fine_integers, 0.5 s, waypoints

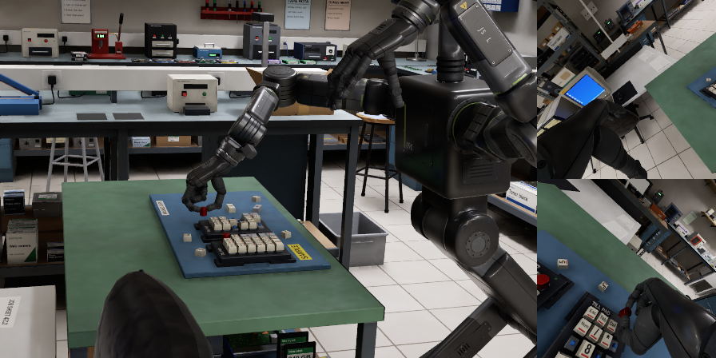R 581 -106 58, 1 0 -100, 100 0 1, 4, tips 17 33 106, 18 60 108, 6 44 66, -10 40 59, -21 39 53. L 419 442 412, 0 0 -100, -100 0 0, 96, tips 15 12 123, 21 -106 124, 4 -106 125, -13 -107 122, -28 -104 102. Base. Camera 909 1575 589, -27 -93 -25, -96 27 4
58058,-10622,5768,22118,22171,114,412,1733,3273,10619,1807,5986,10796,606,4385,6606,-1003,3986,5869,-2097,3920,5306,41924,44246,41206,22203,-22180,-6,9600,1505,1199,12309,2108,-10566,12423,400,-10619,12530,-1252,-10690,12154,-2813,-10437,10222,0,0,0

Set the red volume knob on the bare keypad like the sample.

55654,-11733,5578,22153,22205,-9,0,1768,3801,10368,1867,5399,10541,607,4489,6258,-986,4123,5691,-2108,4061,5140,42021,44328,41115,22209,-22184,-24,9600,1505,1199,12309,2108,-10565,12424,400,-10619,12530,-1252,-10690,12154,-2813,-10437,10222,1,-4,2
